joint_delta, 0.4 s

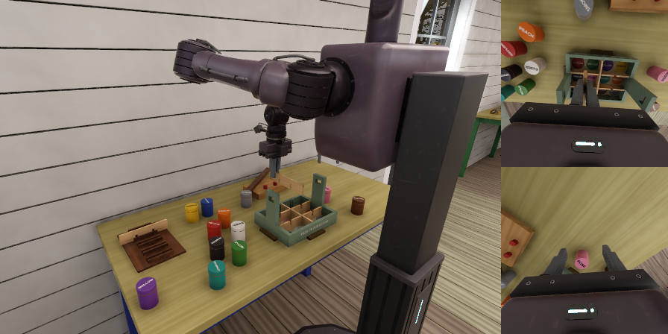R joints 103 67 -121 120 -71 -5 3, 377 -287 153, 0 0 -100, -67 -75 0, 68. L joints 102 25 -109 125 -73 1 7, 334 64 193, 0 0 -100, -1 -100 0, 5. Torso joints 830. Base. Camera -340 669 575, 75 -55 -37, -60 -80 0

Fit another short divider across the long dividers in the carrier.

R501501500501499501500500 L390462417417578381448495 B500500500
